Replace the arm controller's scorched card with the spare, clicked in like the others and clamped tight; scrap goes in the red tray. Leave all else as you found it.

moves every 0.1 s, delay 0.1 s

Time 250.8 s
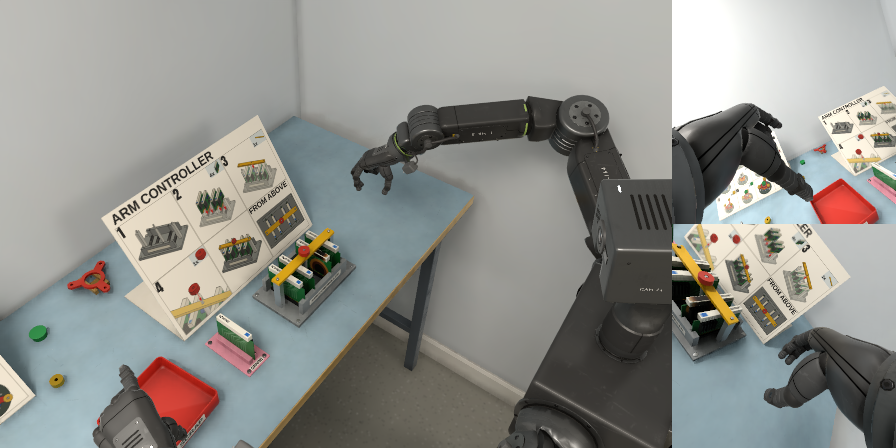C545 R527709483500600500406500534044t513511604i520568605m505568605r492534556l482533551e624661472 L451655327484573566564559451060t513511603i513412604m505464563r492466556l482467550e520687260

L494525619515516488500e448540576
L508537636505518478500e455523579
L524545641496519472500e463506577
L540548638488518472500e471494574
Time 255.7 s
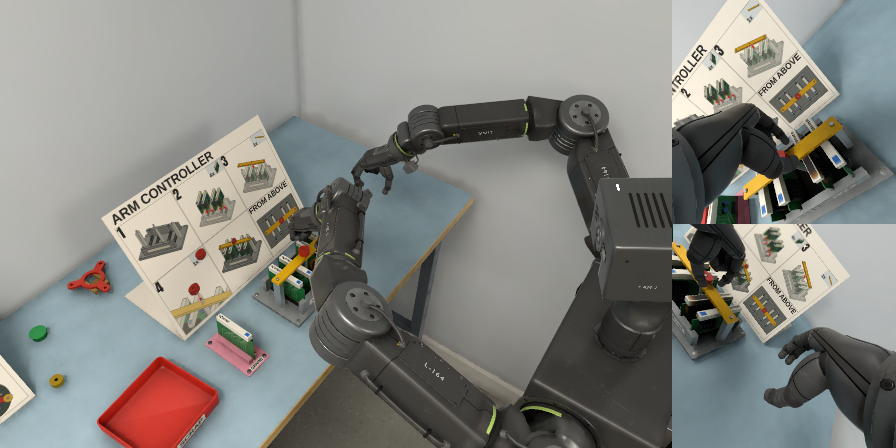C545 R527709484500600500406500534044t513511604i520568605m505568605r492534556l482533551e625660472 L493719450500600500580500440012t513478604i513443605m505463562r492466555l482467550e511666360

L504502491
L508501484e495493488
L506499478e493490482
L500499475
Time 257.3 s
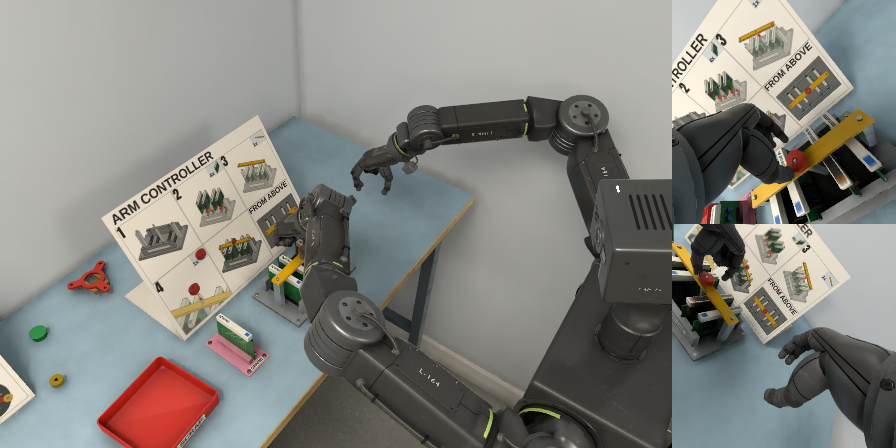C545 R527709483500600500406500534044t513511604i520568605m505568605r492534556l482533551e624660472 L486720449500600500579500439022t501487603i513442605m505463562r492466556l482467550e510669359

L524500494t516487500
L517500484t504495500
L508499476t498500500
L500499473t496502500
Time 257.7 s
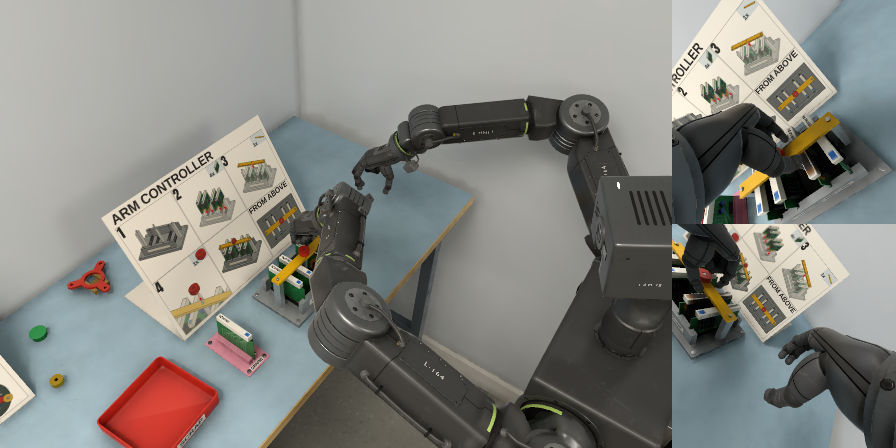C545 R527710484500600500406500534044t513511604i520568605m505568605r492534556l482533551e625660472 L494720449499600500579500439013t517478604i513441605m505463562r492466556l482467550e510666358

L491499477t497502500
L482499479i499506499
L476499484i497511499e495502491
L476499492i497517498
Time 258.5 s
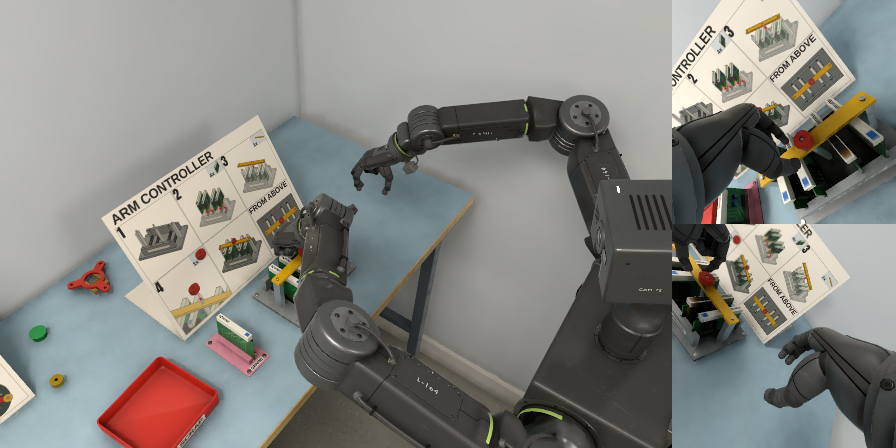C545 R527709483500600500406500534044t513511604i520568605m505568605r492534556l482533551e625661472 L485720443500600500580500439013t513480605i513445604m505463562r492466556l482467550e507666353

L509499519
L518499516
L524499510t510494500
L527499504t515491501e506491505
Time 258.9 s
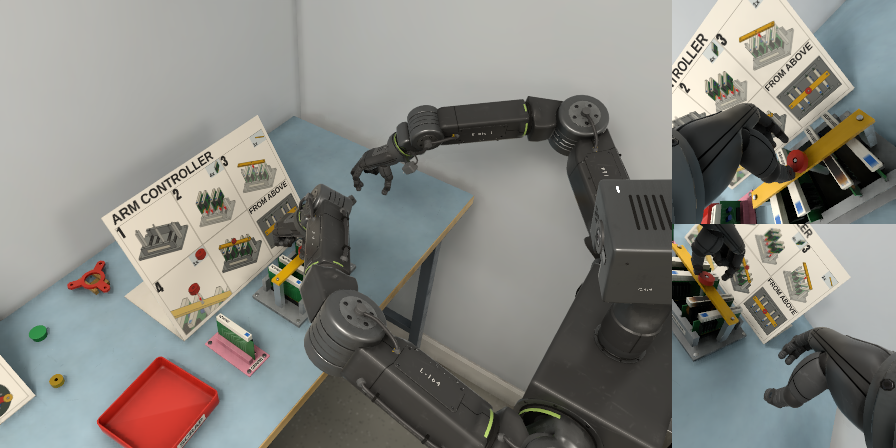C545 R527709483500600500406500534044t513511604i520568605m505568605r492534556l482533551e624661472 L487720449500600500579500439023t501488604i513442606m505463562r492466556l482467550e510668360

L524499494t515487500e501489495
L518499484t505495500
L509499476t499500500
L500499473t496502500
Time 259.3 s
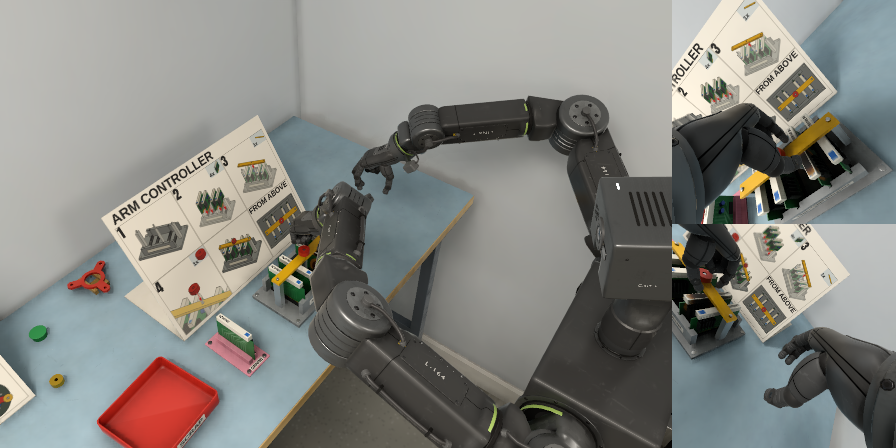C545 R527710484500600500406500534044t513511604i520568605m505568605r492534556l482533551e625661472 L495720448500600500579500439013t516478604i513442606m505463562r492466556l482467550e510664356

L491499476
L481500479i499503499
L473500483t499501500i496506499
L470501489i494511498
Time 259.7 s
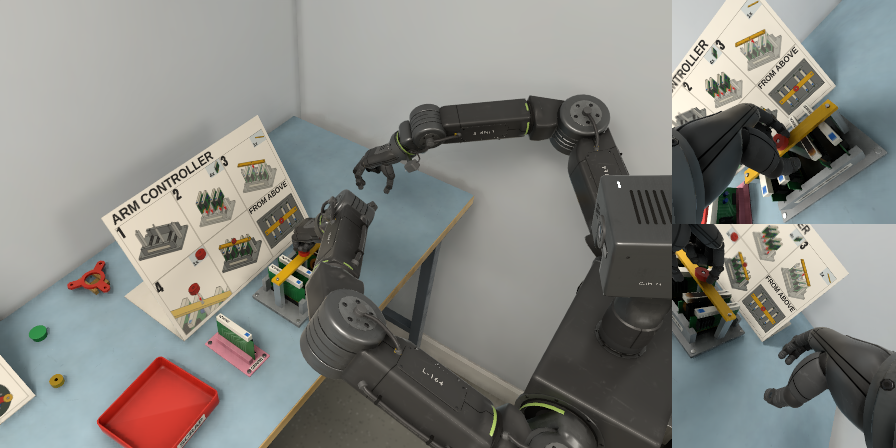C545 R528710485499600499406500534044t513511604i520568605m505568605r492534556l482533551e625660472 L493720444499600500578501438020t513480604i517430606m505463562r492466556l482467550e507664351

L477500502i497514498
L485499516i499503499
L494499523i500499500
L501500524e512507525
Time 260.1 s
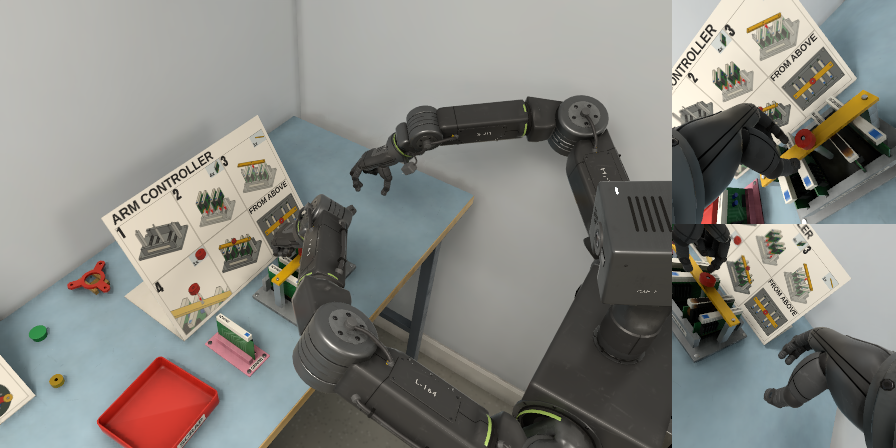C545 R527709483500600500406500534044t513511604i520568605m505568605r492534556l482533551e624661472 L485720442500600500579500439014t512480605i512444605m505464562r492466556l482467550e507667353

L509499520e513503522
L517499516t506497500
L524499510t512494500
L527499504t516491500
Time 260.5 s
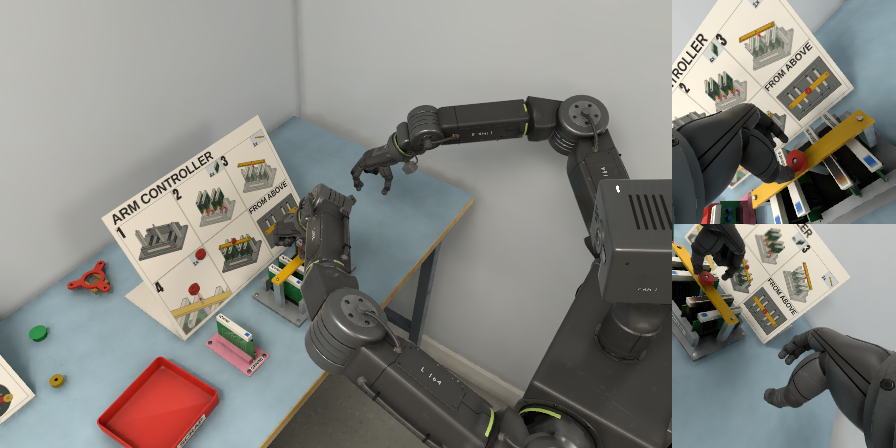C545 R527709483500600500406500534044t513511604i520568605m505568605r492534556l482533551e624661472 L487720449500600500579500439023t501489604i512442605m505463562r492466556l482467550e511668360

L523499494t515487500
L517499483t504495500
L508499475t498500500
L501499473t496502500
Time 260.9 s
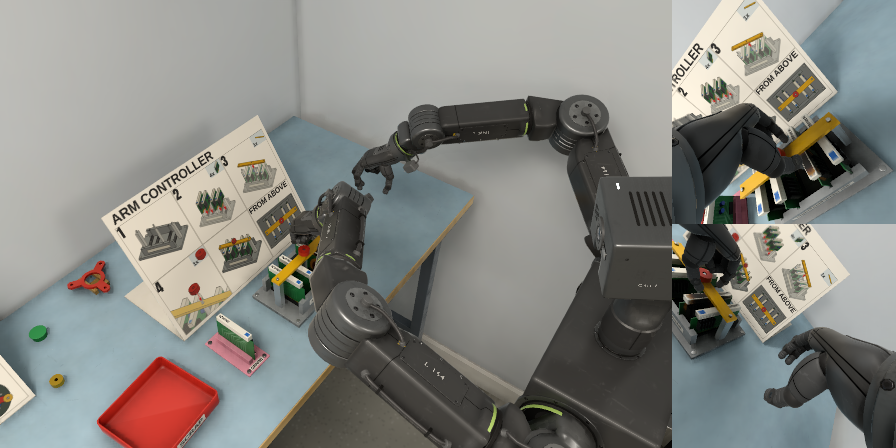C545 R527710484500600500406500534044t513511604i520568605m505568605r492534556l482533551e625661472 L494720449500600500579500439012t517478604i512442605m505463562r492466556l482467550e510665358

L492499477
L482500479t498501500i499504500e492499485
L473500483i496506499e494502491
L471501487i494512498
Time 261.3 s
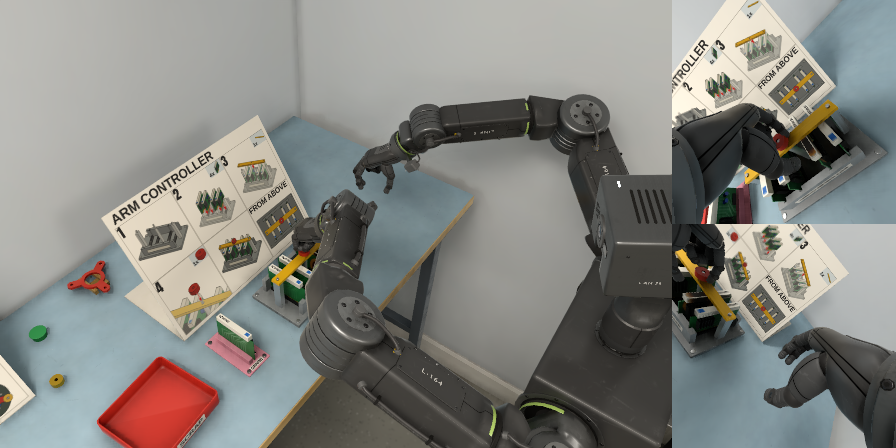C545 R528710485499600499406500534044t513511604i520568605m505568605r492534556l482533551e625660472 L494720444500600501578501438019t513480604i517432606m505463562r492466556l482467550e507664352

L481499495i498514498
Li500503500
Li500499500
hold
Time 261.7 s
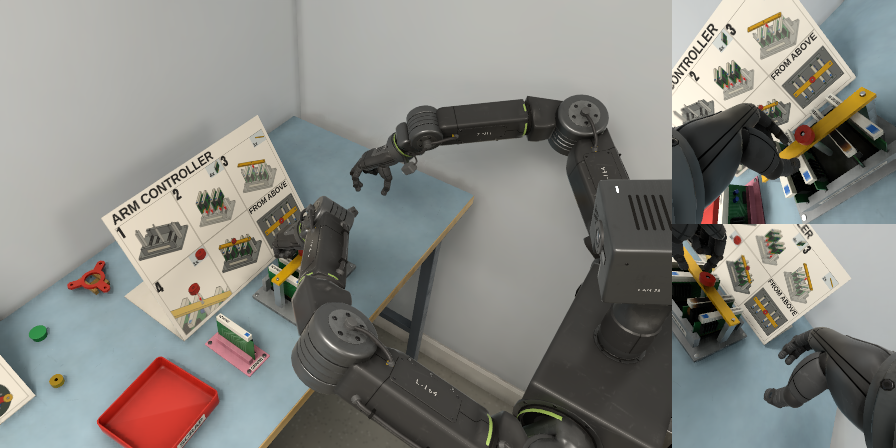C545 R527709483500600500406500534044t513511604i520568605m505568605r492534556l482533551e624660472 L486720440500600500579500439014t513480604i512444605m505464562r492466556l482467550e506665351

Li500498500
hold
hold
L496500506500499500500
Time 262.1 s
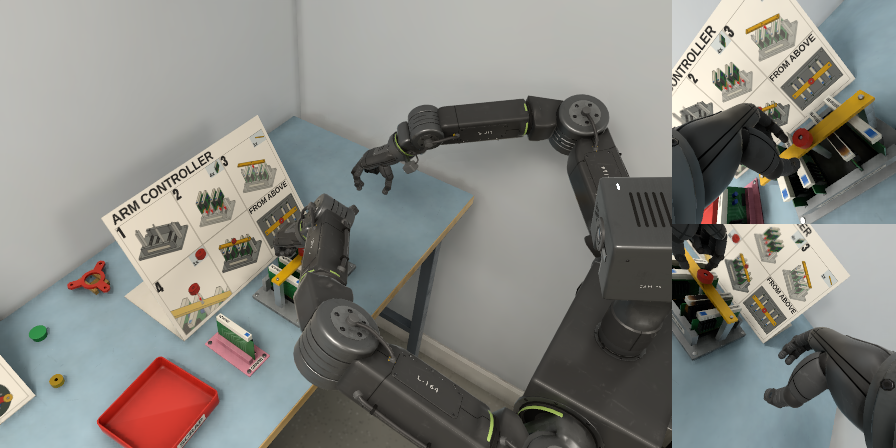C545 R527709483500600500406500534044t513511604i520568605m505568605r492534556l482533551e625660472 L486720441500600500580500439015t513480604i513441605m505463562r492466556l482467550e506665351

L493500514
L495500520
L501500522
L510500520
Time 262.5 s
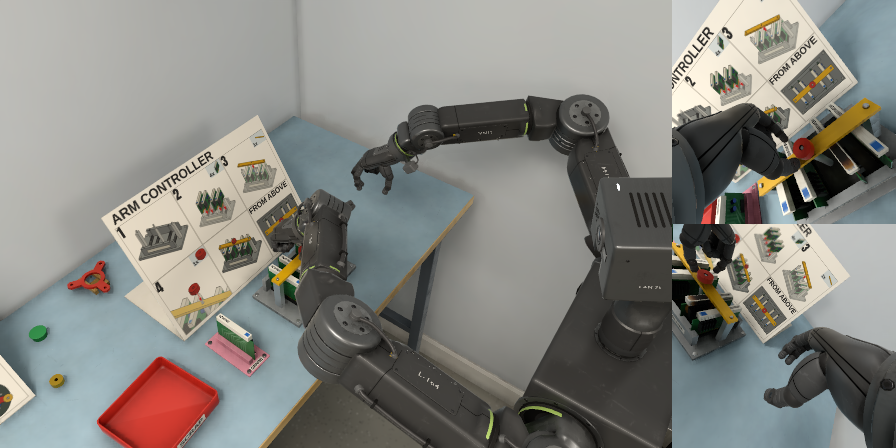C545 R527709484500600500406500534044t513511604i520568605m505568605r492534556l482533551e625660472 L484720446500600499580499440016t510481604i513441605m505463562r492466556l482467550e509667357

L518499517t505497500
L524500511t511495501
L528499504t517492501e505493503
L524500494t517487500e501489494
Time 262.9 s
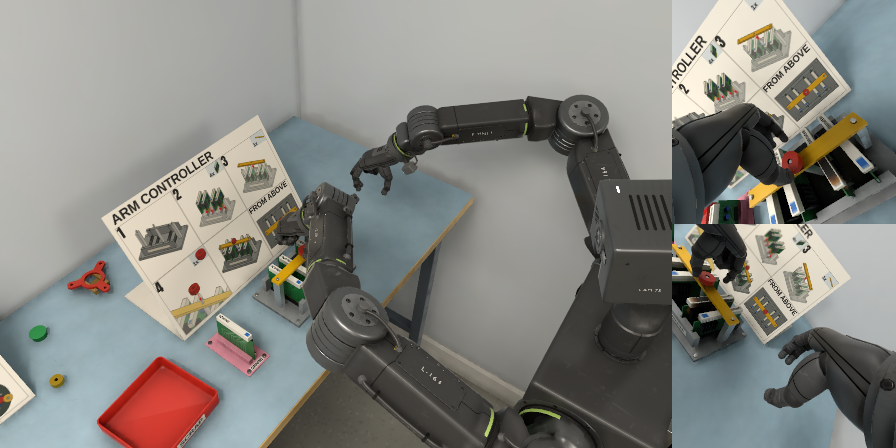C545 R527709483500600500406500534044t513511604i520568605m505568605r492534556l482533551e624660472 L488720450500600500580500440024t502489604i513441605m505463562r492466556l482467550e511668360

L518500484t505494499
L509499476t498500500
L500498473
L491499476t496502500
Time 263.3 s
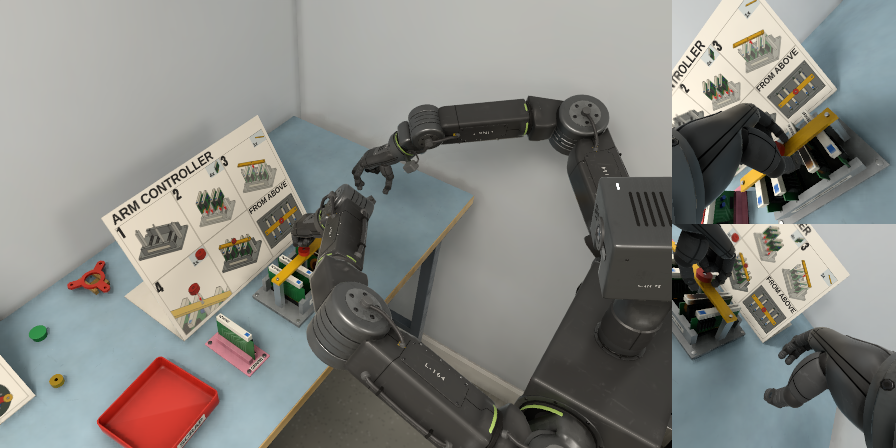C545 R527709484500600500406500534044t513511604i520568605m505568605r492534556l482533551e625660472 L495720446500600500580501440015t515479604i513438605m505463562r492466556l482467550e509663355

L483500479t498501500i499506499
L476500484i498512499
L476499492i499517499
L480498505i499512499
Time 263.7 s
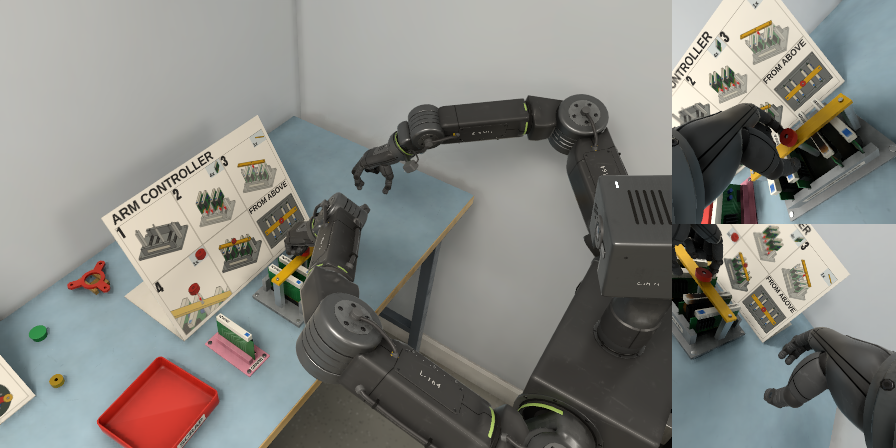C545 R527709483500600500406500534044t513511604i520568605m505568605r492534556l482533551e624660472 L489720441500600500580500440016t513480604i513439605m505463562r492466556l482467550e506664350

L485500516i499501500
L492500522i499497500
L500500523
L509499520e513504522
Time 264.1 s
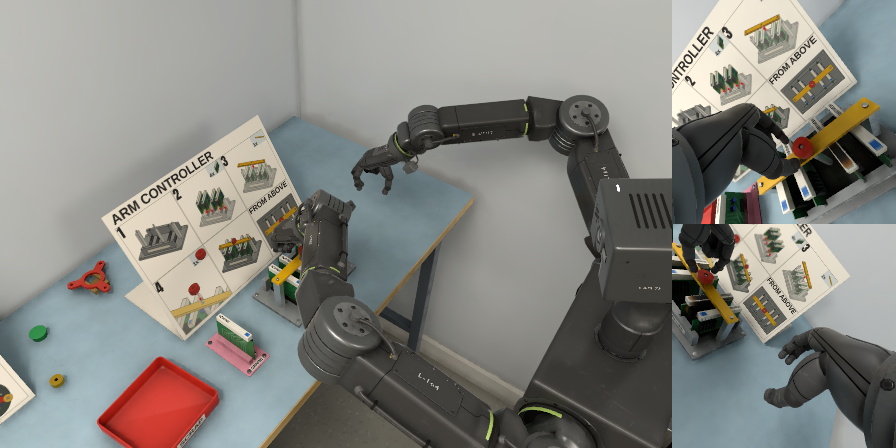C545 R527709484500600500406500534044t513511604i520568605m505568605r492534556l482533551e625661472 L484720445500600499580499440014t512480604i513443605m505463562r492466556l482467550e508667355

L517499516t505496500
L524499511t511494500
L527499504t516490501
L523499494t516487500
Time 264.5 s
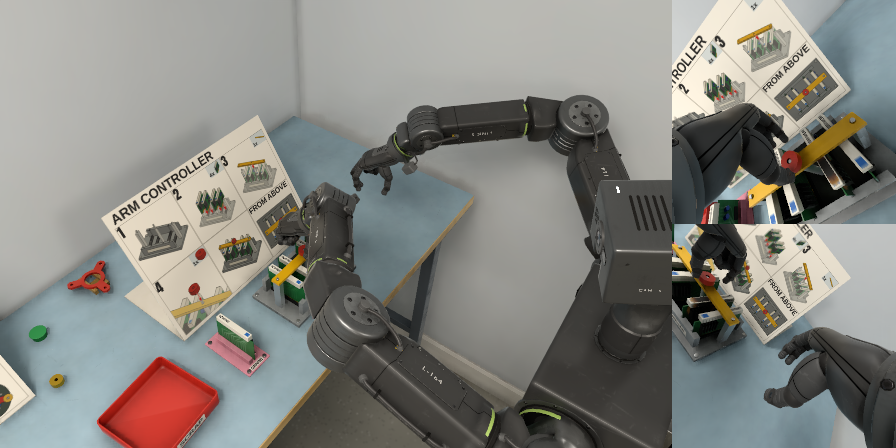C545 R527709483500600500406500534044t513511604i520568605m505568605r492534556l482533551e624660472 L488720450500600500580500440024t503489604i513442605m505463562r492466556l482467550e511667360

L518500483t504495500
L509499476t498500500
L501499474t496502500
L491499477t497502500e491496480
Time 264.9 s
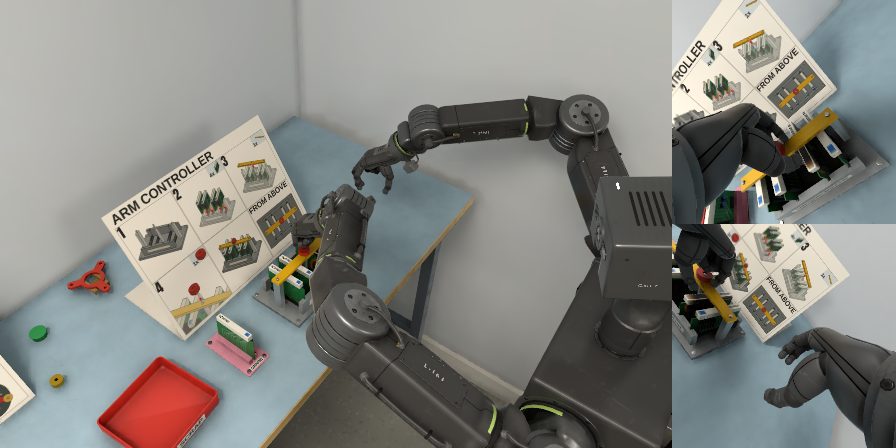C545 R527709484500600500406500534044t513511604i520568605m505568605r492534556l482533551e625660472 L495720447500600500580500440013t516478604i513441605m505463562r492466556l482467550e510664357

L481500479e492498484
L474500483t499501500i496505499
L470500488i494510499
L477499501i498514499
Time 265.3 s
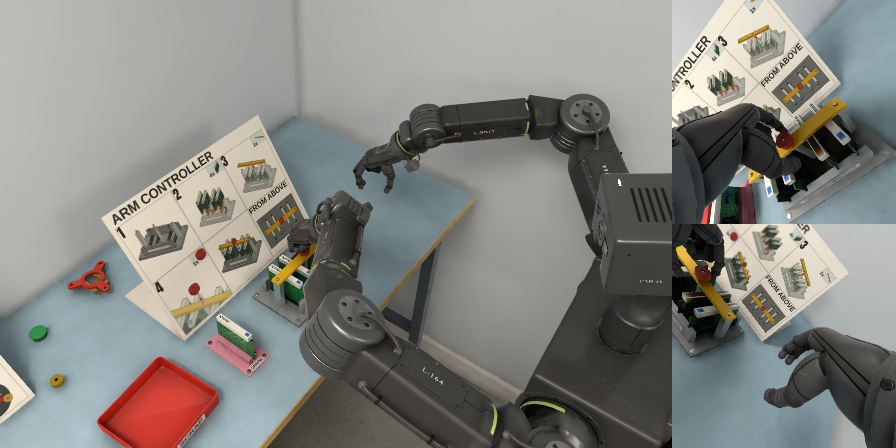C545 R528710485500600499406500534044t513511604i520568605m505568605r492534556l482533551e625660472 L491720443500600500579500439020t513480604i514432606m505463562r492466556l482467550e507663351

L485499515i500503500
L494500524i501499500
L501500525i500498500
L509500520
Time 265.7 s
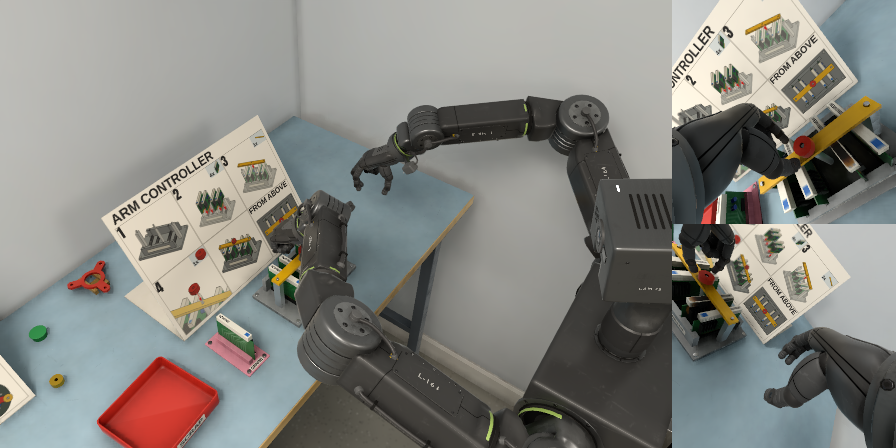C545 R527709484500600500406500534044t513511604i520568605m505568605r492534556l482533551e624660472 L484720446500600499580499440016t510482604i513442605m505463562r492466556l482467550e509667357

L517499516i500499500
L523499510t512493501
L527499505t516490501e505494502
L523499494t515487500e501489494
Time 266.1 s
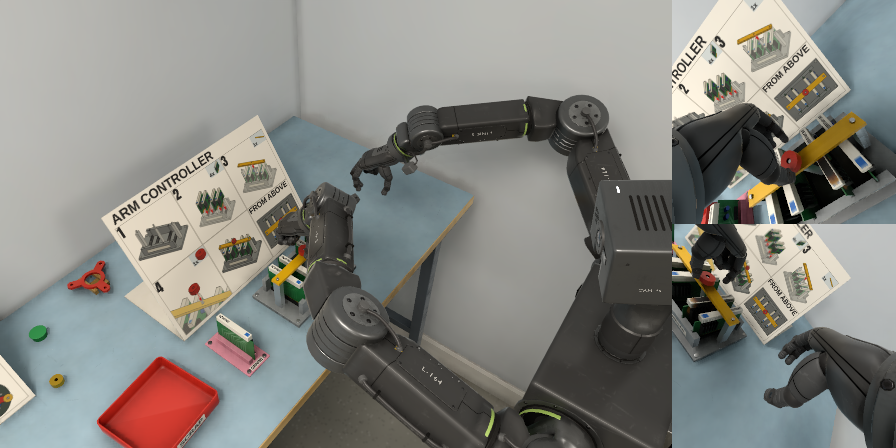C545 R527709483500600500406500534044t513511604i520568605m505568605r492534556l482533551e624660472 L488720450500600500580500440024t504489604i513441605m505463562r492466556l482467550e511668360

L518499484t504495499
L509499475t498500500
L501499473t496502500
L491499477
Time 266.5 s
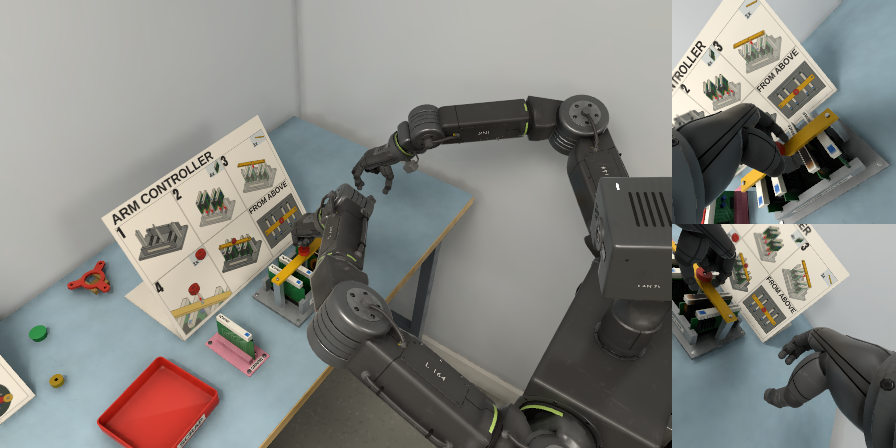C545 R527709484500600500406500534044t513511604i520568605m505568605r492534556l482533551e625661472 L495720447500600500580500440013t516478604i513441605m505463562r492466556l482467550e510664357

L482500479t498502500i498503499
L474500483t499501500i496506499
L470500489i494512498
L477499502i498514498
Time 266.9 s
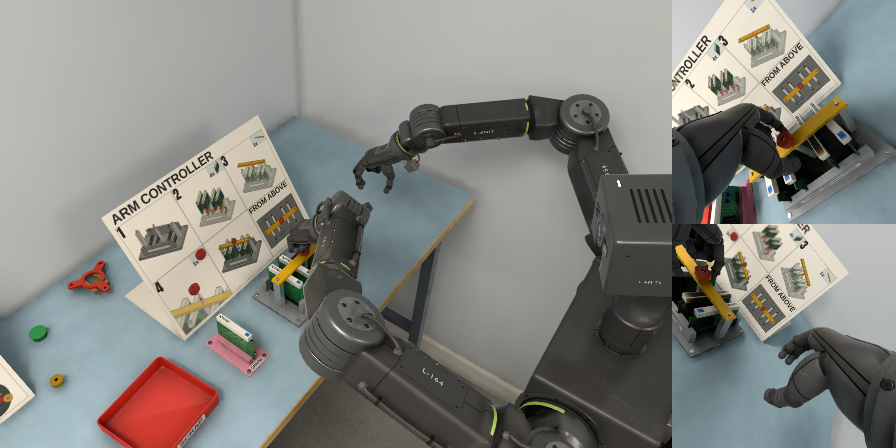C545 R528710485500600500406500534044t513511604i520568605m505568605r492534556l482533551e625660472 L491720442500600500579500439020t513480604i514431606m505463562r492466556l482467550e507663351

L485499516i500503500
L494500524i500499501
L501500524e512507525
L509500520e513504522
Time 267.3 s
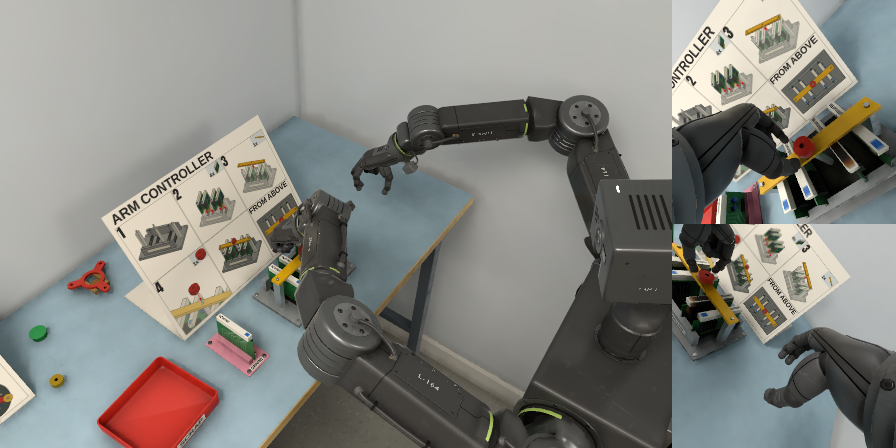C545 R527709483500600500406500534044t513511604i520568605m505568605r492534556l482533551e624661472 L484720445500600500580499440015t512480604i513442605m505464562r492466556l482467550e508667355

L517499516
L524499511t512494501
L527499504t516490501
L523500494t515487500
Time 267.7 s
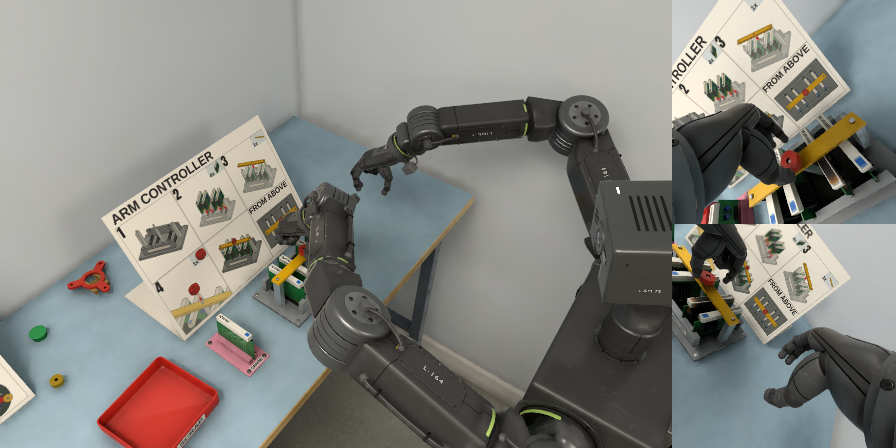C545 R527709483500600500406500534044t513511604i520568605m505568605r492534556l482533551e625661472 L490720450500600500580500440021t509486605i512441606m505464562r492466556l482467550e512667361

L517500483t503495499
L508499475t498500500
L500498474t495502500
L492499477t497502500e491496482
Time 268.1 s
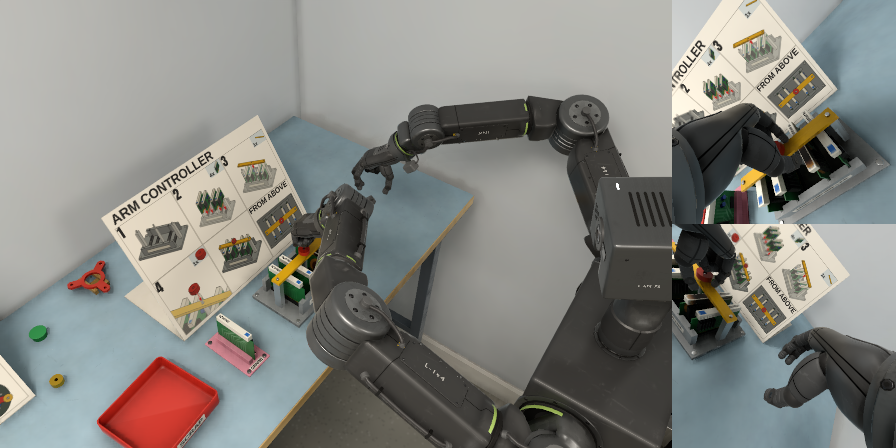C545 R527709484500600500406500534044t513511604i520568605m505568605r492534556l482533551e625661472 L495720447500600500580500440013t516478604i513441606m505464562r492466556l482467550e510664357

L483500479i499506499e492498484
L476500483i498511498
L475499491i498517498
L480498505i499512498
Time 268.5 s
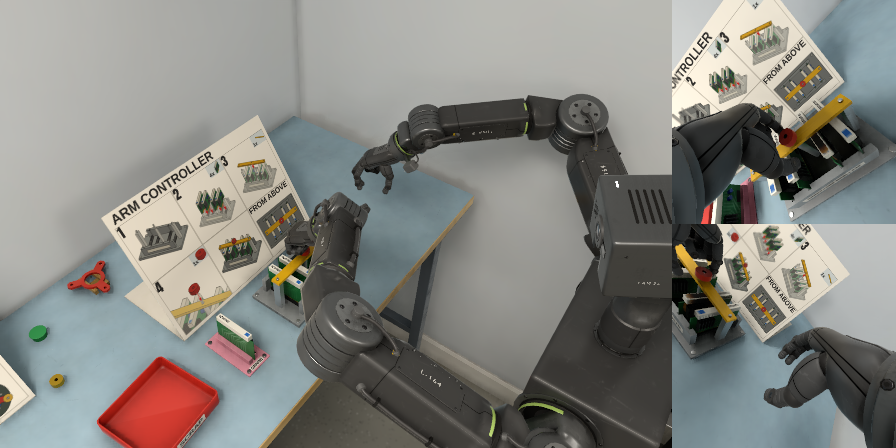C545 R527710484500600500406500534044t513511604i520568605m505568605r492534556l482533551e625660472 L490720442500600500580500440018t513480604i513435606m505463562r492466556l482467550e507663351

L485499517i500501500
L492500523i500497500
L500500523i500496501
L509499519
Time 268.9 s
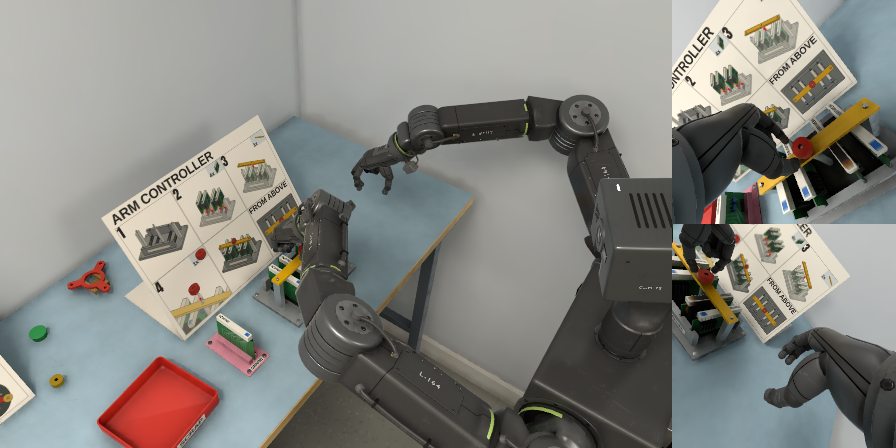C545 R527710484500600500406500534044t513511604i520568605m505568605r492534556l482533551e625660472 L484720446500600499580499440016t510482604i513443605m505463562r492466556l482467550e509667357

L517499516
L524500511t511494501
L526500506t516490501e506493504
L519499501t516487500
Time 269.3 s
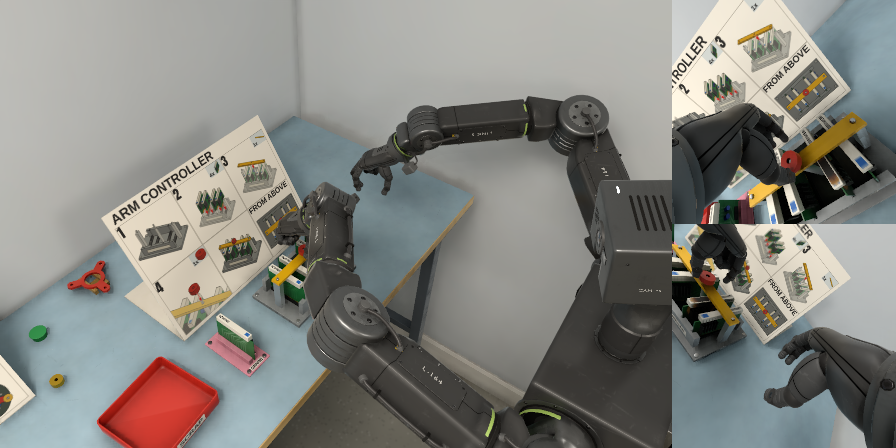C545 R527709483500600500406500534044t513511604i520568605m505568605r492534556l482533551e624660472 L489720450500600500580500440022t508487605i513441606m505463562r492466556l482467550e512667361

L510499498t504495499
Lt498500500
Lt496502500
Lt497502500
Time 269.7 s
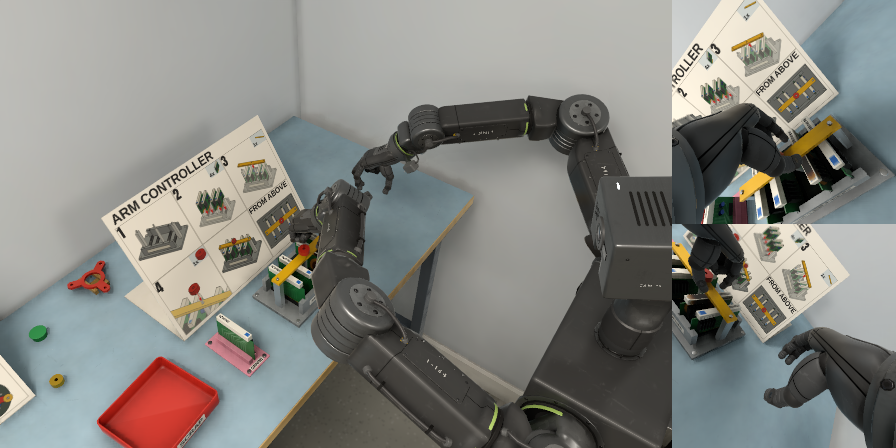C545 R527709484500600500406500534044t513511604i520568605m505568605r492534556l482533551e625660472 L493720451500600500580500440013t515478604i513441606m505463562r492466556l482467550e512665360

Lt498502500
L503499495
L507499487
L508499480
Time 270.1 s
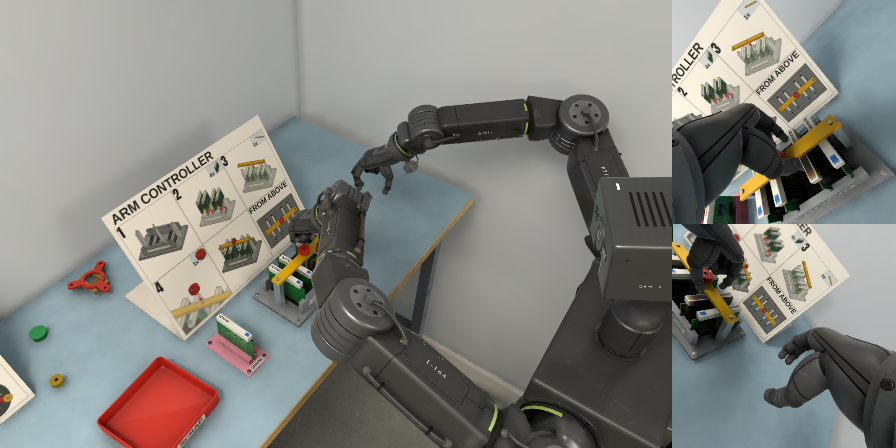C545 R527709484500600500406500534044t513511604i520568605m505568605r492534556l482533551e625660472 L493720451500600500580500440015t513480604i513441606m505463562r492466556l482467550e512665360

L503499475
L496499476
L486500477i499504499
L478500481i498509499
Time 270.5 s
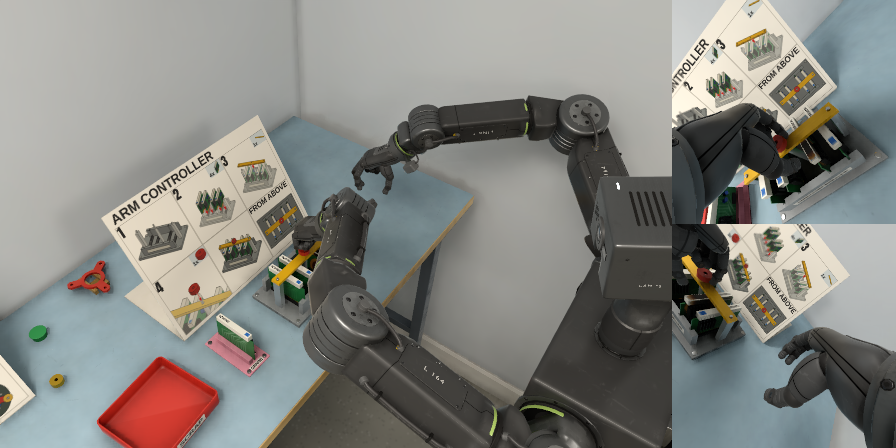C545 R527710484500600500406500534044t513511604i520568605m505568605r492534556l482533551e625660472 L495720445500600501579501439019t513480604i515434606m505463562r492466556l482467550e509663354

L474500487i497515498
L478499499i499516498e501507506
L482499512i500505499e505509515
L489500520500500500500i500499500e508510521
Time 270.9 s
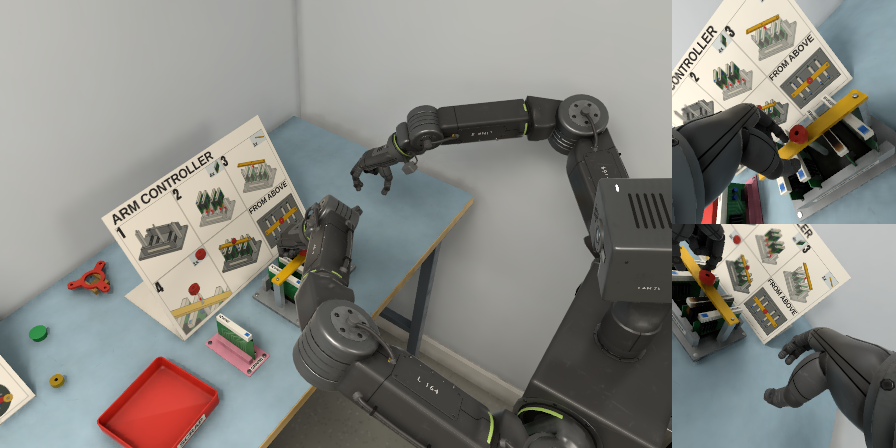C545 R527709483500600500406500534044t513511604i520568605m505568605r492534556l482533551e625660472 L486720441500600500580500440014t513481604i513444605m505463562r492466556l482467550e507665352

L496500523i500497501
L504499521i500497501
L513499518t503497500
L521499513t508493500
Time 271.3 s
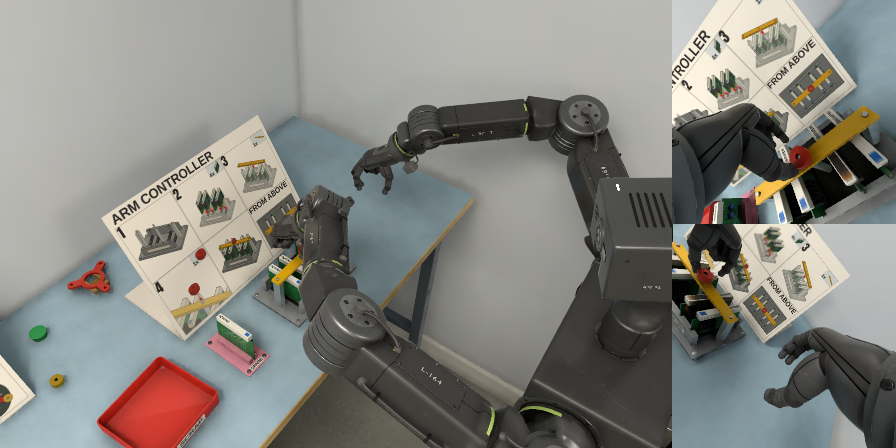C545 R527709483500600500406500534044t513511604i520568605m505568605r492534556l482533551e625661472 L485720447501600499580499440020t506486604i513442605m505463562r492466556l482467550e510667358

L526499508t513491501
L525499500t516487500
L521500489t509489499
L513499479t500498500e494489484
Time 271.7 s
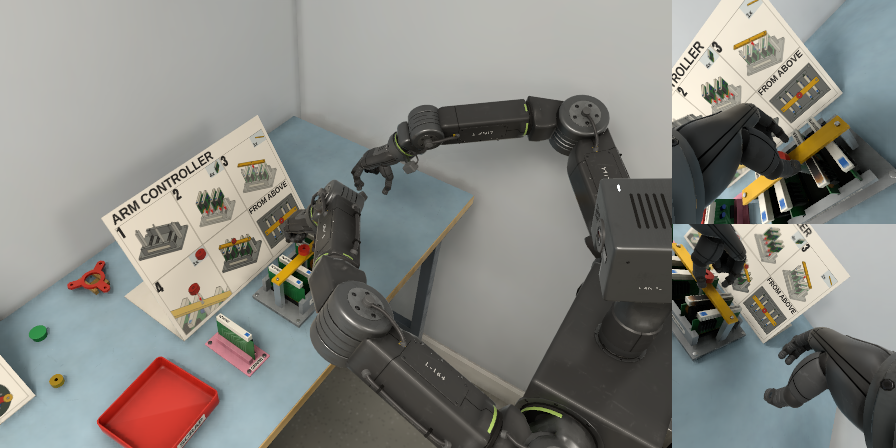C545 R527710484500600500406500534044t513511604i520568605m505568605r492534556l482533551e625661472 L493720451500600500580500440014t515479605i513441606m505463562r492466556l482467550e511665359

L505499473t497502500e492489480
L496498474t496504500
L487500478
L477500481
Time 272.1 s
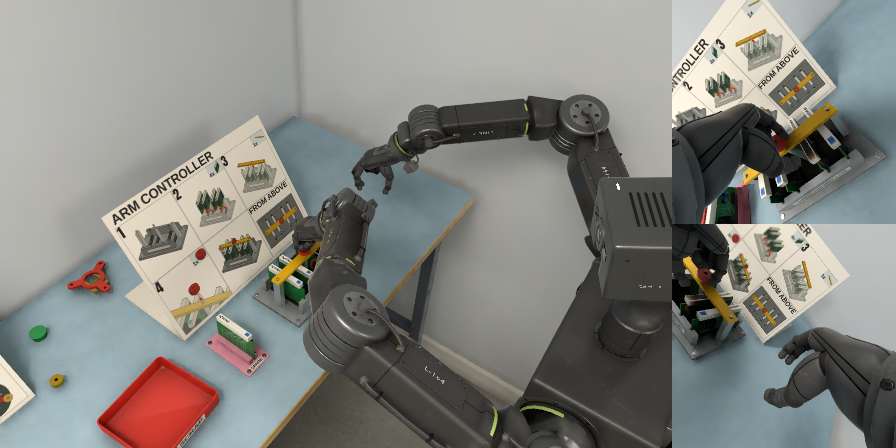C545 R528709484500600500406500534044t513511604i520568605m505568605r492534556l482533551e625660472 L495720445500600501579500439016t514479604i516437606m505463562r492466556l482467550e509662354

L471500486i495507498
L479500496i496515498
L497499512
L509500519i500501500
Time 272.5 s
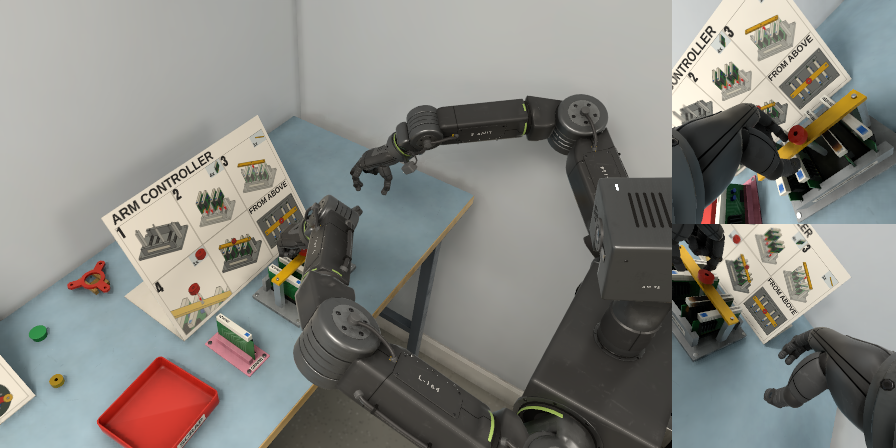C545 R526709483500600500406500534044t513511604i520568605m505568605r492534556l482533551e624660472 L487720440501600501580500440015t513480604i513442605m505463562r492466556l482467550e507664351

L510501515i500498500
hold
hold
hold
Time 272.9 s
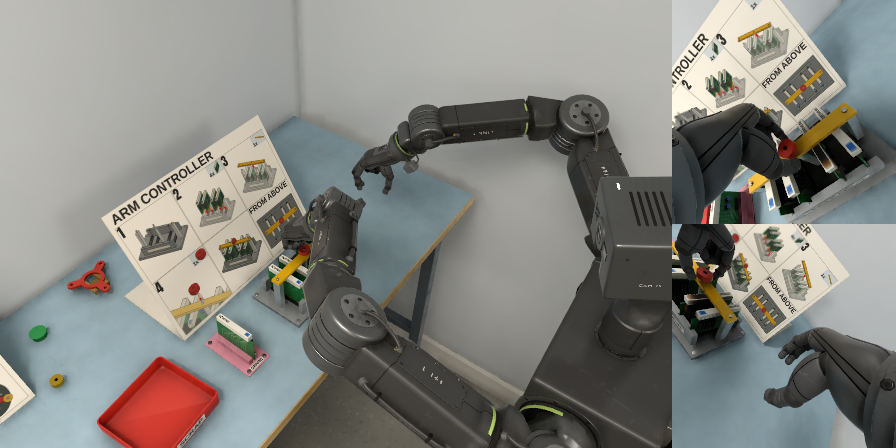C545 R527710484500600500406500534044t513511604i520568605m505568605r492534556l482533551e625660472 L490720446500600500580500440015t513480604i513442605m505463562r492466556l482467550e509665356

hold
hold
hold
hold
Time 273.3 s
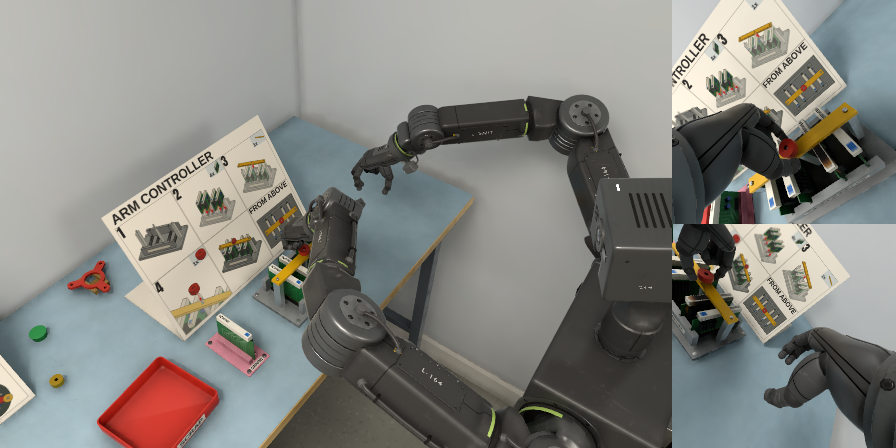C545 R527709484500600500406500534044t513511604i520568605m505568605r492534556l482533551e625660472 L490720446500600500580500440015t513480604i513442605m505463562r492466556l482467550e509665356

Rt500505500i500495500m500495500 Lt500496500i500503500
hold
Rt500505500i500495500m500495500 Lt500496500
Ri500499500m500499500l500500499 Lt500496500i500503500
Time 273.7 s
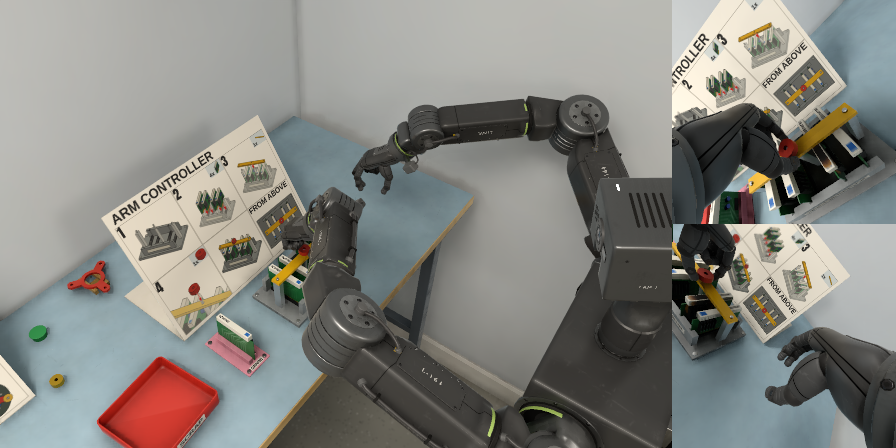C545 R527709484500600500406500534036t513515604i520564606m505564605r492534556l482533551e625660472 L490720446500600500580500440012t513478604i513443605m505463562r492466556l482467550e509665356

Rt500507499i500497499m500497499r500500498l500500498 Lt500499500i500501500
Rt499500500i500499500m500499500r500499500l501500500 Lt500495499i501505499m500500499r500500499l500500499
Rt500504500i500496500m500497500r500500499l501500500 Lt500491497i501510497m500500497r500500497l500500498
Rt500498500i501500500m500500501r500500501 Lt501489497i502511497
Rt500499500 L500499499500499500500t501489497i501511497m500500497l501500498
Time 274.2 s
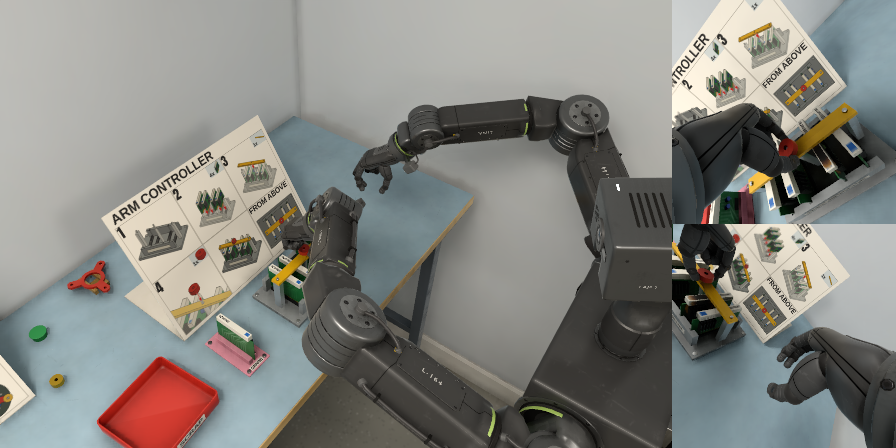C545 R527709484500600500406500534030t513518604i520562605m505561605r492533555l482533550e625660472 L490720446500600500580500440010t513476604i513444605m505463561r492466555l482467549e509665356

Ri500501500m500501500 L500498499500498500500m500500497r500500498l501500498
L500497499500496500500r500500498
L500497499500495500500m500500497r500500498l500500498
L500498499500495501500
